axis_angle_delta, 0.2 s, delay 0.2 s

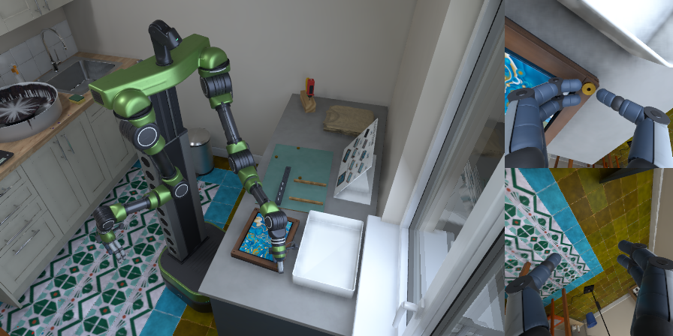R 44 -496 76, 32 -13 -94, 95 0 32, 84, tips 0 -51 146, 12 50 147, -12 50 147. L 651 -88 41, 0 0 -100, 71 -71 0, 19, tips 0 19 130, 12 -18 131, -12 -18 131. Base. Camera 1147 -840 1443, -47 57 -67, 79 61 -3

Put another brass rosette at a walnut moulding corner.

right position: 0.0 0.0 0.0; gripper: 8.4; thumb: 0.0 0.0 0.0; index: 0.0 0.0 0.0; middle: 0.0 0.0 0.0
left position: 0.0 0.0 2.0; gripper: 2.0; thumb: 0.0 0.0 0.0; index: 0.0 0.0 0.0; middle: 0.0 -0.1 0.0
base: 0.0 0.0 0.0
